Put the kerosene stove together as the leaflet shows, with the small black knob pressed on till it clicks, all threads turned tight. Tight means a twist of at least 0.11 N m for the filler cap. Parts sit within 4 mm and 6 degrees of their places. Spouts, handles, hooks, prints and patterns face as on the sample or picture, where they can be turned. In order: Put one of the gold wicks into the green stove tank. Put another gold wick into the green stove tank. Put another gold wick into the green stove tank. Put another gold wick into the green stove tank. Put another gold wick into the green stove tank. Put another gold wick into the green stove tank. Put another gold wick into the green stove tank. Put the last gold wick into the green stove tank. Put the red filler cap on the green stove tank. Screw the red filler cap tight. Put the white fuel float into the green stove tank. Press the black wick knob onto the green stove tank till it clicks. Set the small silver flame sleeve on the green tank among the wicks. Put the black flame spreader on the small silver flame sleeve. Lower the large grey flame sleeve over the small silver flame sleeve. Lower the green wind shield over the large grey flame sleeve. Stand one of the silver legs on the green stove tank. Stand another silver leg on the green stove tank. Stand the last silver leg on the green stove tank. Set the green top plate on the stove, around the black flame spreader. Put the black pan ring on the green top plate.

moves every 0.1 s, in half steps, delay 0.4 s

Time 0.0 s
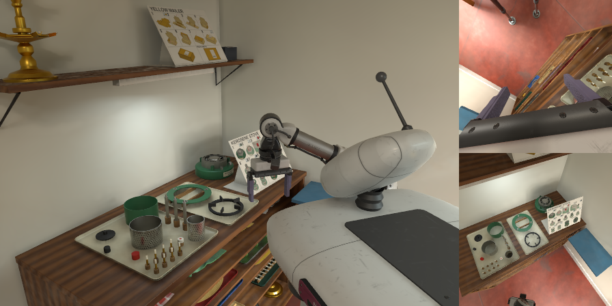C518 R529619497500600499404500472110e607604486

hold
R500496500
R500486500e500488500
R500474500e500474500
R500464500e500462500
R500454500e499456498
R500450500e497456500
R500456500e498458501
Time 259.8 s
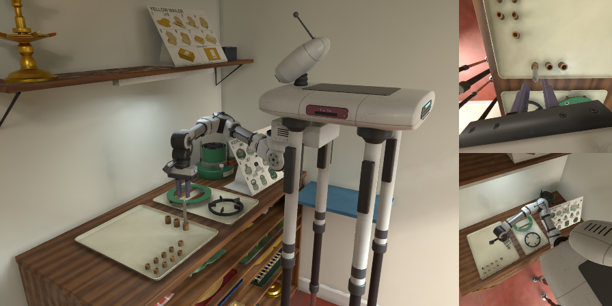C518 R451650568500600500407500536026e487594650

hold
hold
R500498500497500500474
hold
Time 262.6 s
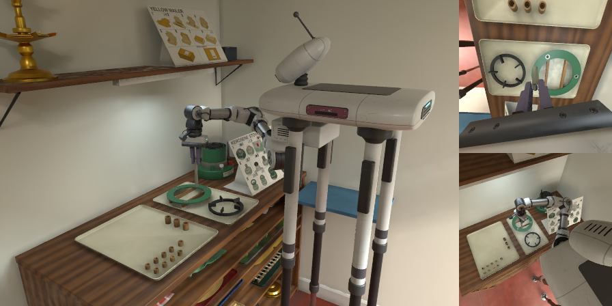C518 R460633623500600499405501530013e530594676

R516486606500496500500e553480496
R517486605
R516490606503498500500
R514492607503496500500
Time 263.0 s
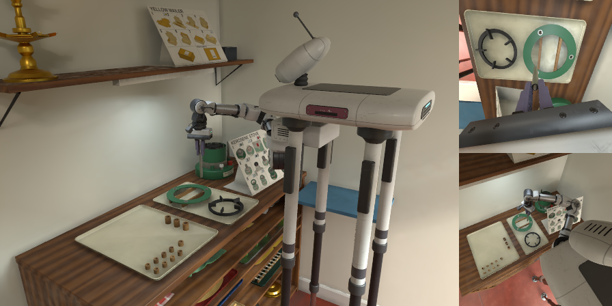C518 R464630646500600499404500528013e545592678

R516494606e519492497
R517498607502498499500e517480493
R517504605502496499500e510490496
R514518597
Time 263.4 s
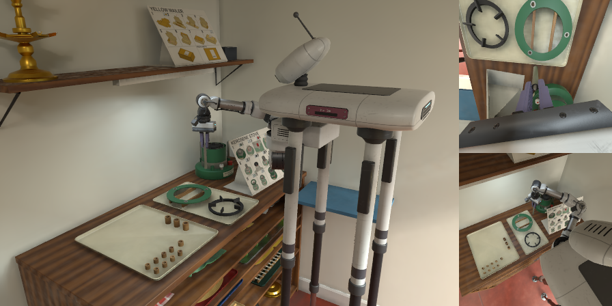C518 R468628669500600499403500526013e554591678

R511530586501498502500
R508538554501498502500
R504536523
R500522506
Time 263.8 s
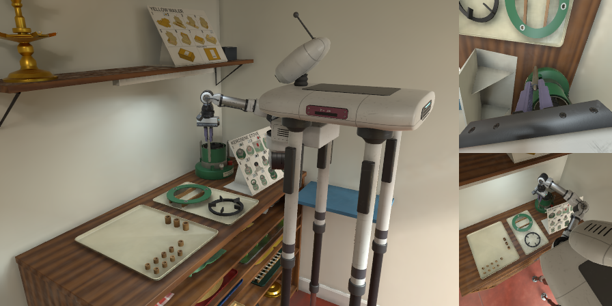C518 R472627692500600499403500523013e558589677

R498508501
hold
hold
R502510499499500498500
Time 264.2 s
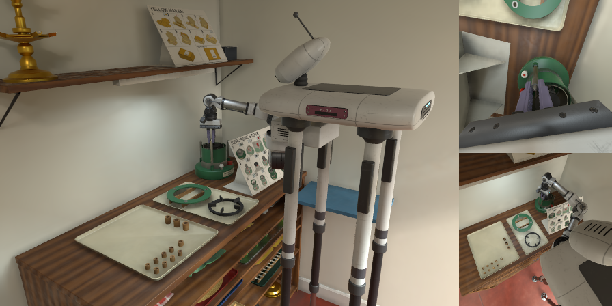C518 R474635704500600500402500522013e558594678

R502520499
R500522500497500500500
R500518500
R500520500
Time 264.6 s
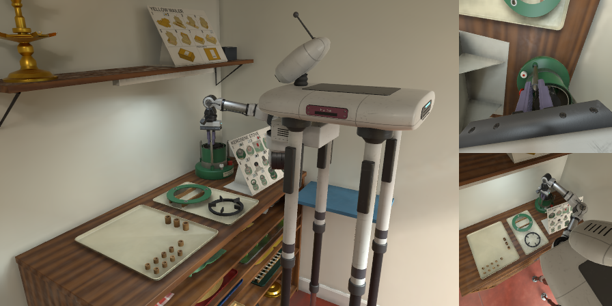C518 R474636705500600500402500522013e558594679

R500524500
R500526500
R500524500
R500516500
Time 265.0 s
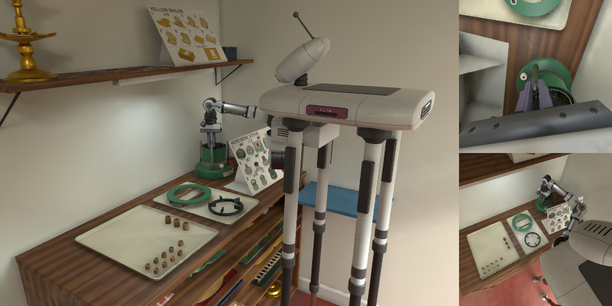C518 R474640705500600498402500522013e558597679

hold
hold
R500504500500500500537
hold
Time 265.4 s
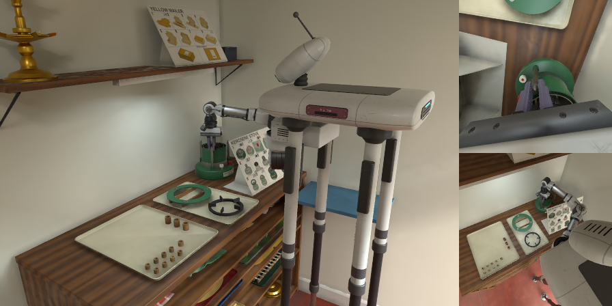C518 R474645705500600498402500522013e559599680

hold
hold
hold
hold
hold
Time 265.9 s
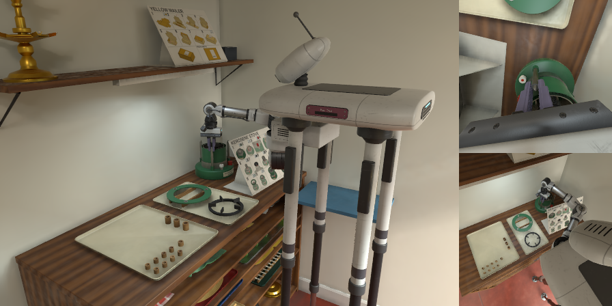C518 R474646705500600499402500522013e559599680

hold
R500488500
R500468500
R499452493500502500500
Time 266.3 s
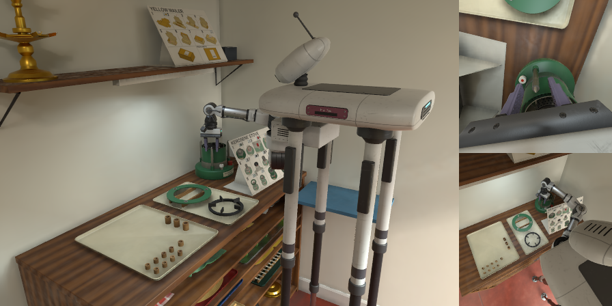C518 R474646705500600498402500522050e559600680

R496450480502506499500
R491462457502512499500
R490486431500518500500
R489508414500520500500
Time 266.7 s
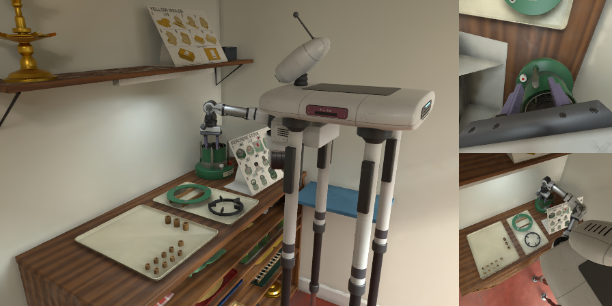C518 R474642705500600498402500522050e559598679

R486524406500522500500
R485532404500522500500
R485538404498522501500
R485542407498522501500
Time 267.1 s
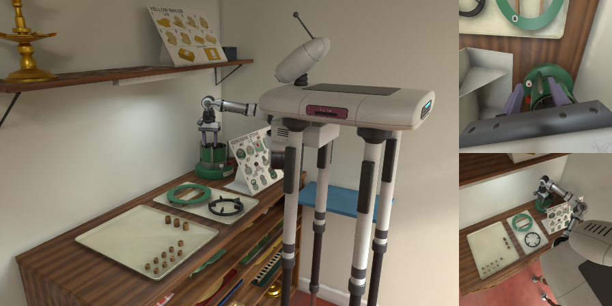C518 R472636693500600499405500532050e558593678

R486544408500522500500
R486544408500522500500
R486544408498522501500
R487546410498522501500
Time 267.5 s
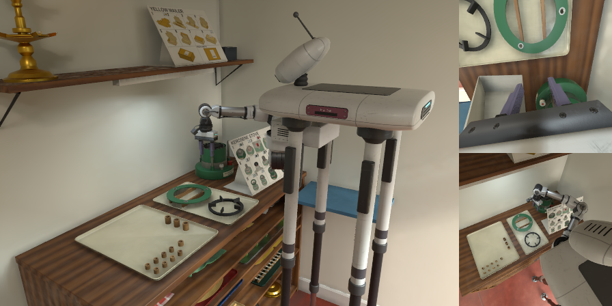C518 R469643673500600500412500547050e558593678

R486546411498520501500
R487548413499520498500
R487552413499522498500
R488556420500522500500
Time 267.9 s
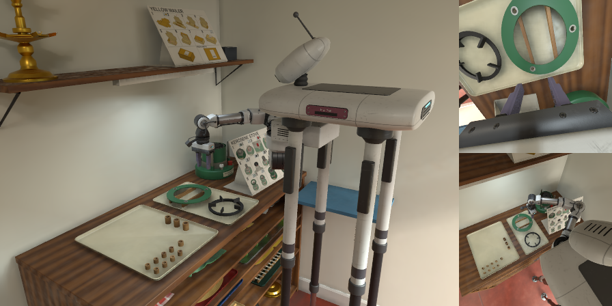C518 R465653653500600500421500561050e552593678

R490562431498522501500
R492558451498518501500
R496548474500510500500
R499530490501506502500
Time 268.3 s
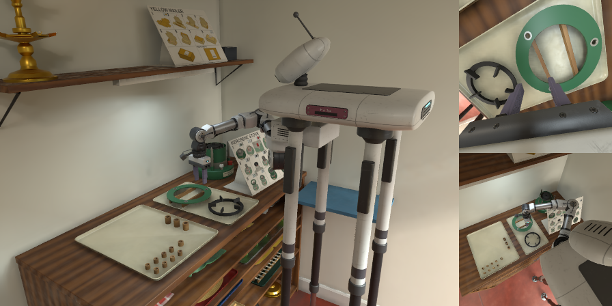C518 R462664634501600500432501573050e541595678

R500512497
R500502500
hold
hold
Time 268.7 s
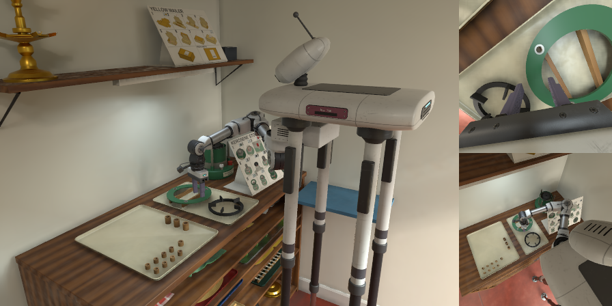C518 R461675625501600500440501580050e531599677

R500516500499500498500
R500532500
R500534500
R500528500
R500516500
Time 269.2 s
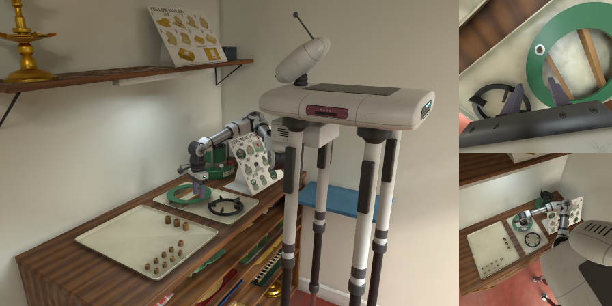C518 R461676625500600500441500581050e531599677

hold
hold
hold
R500500500500500500460
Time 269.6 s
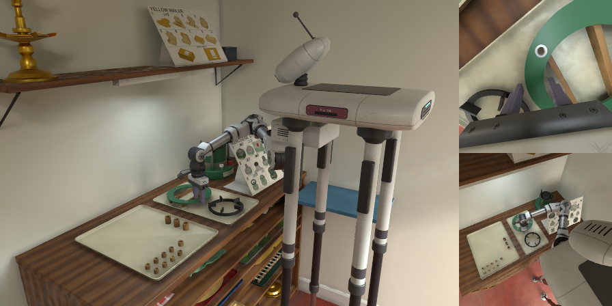C518 R461683624501600499441501581050e530603678

R500500500500500500460
R500500500500500500460
R500500500500500500460
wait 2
R500494500
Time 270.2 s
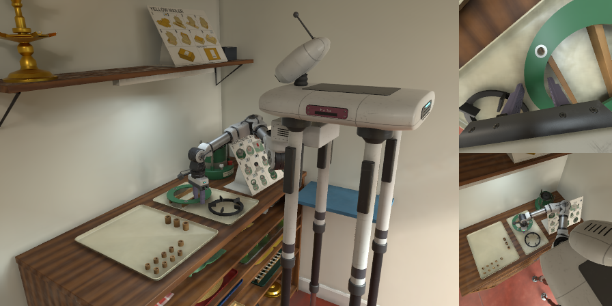C518 R461683625500600499441501581041e530603678

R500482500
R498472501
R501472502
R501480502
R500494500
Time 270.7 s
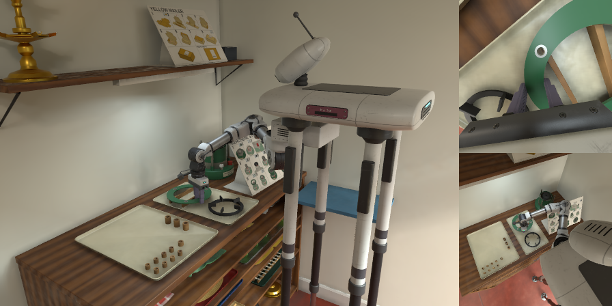C518 R461683624501600499441501581034e530603678

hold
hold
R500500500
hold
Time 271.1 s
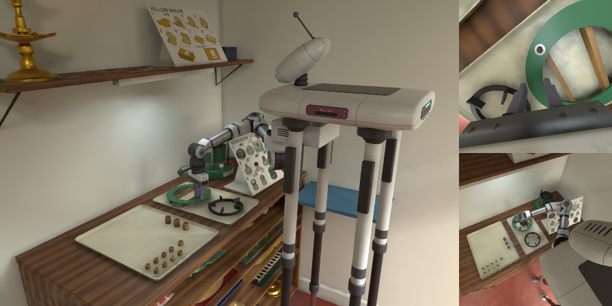C518 R461678625500600499441501581035e531600677

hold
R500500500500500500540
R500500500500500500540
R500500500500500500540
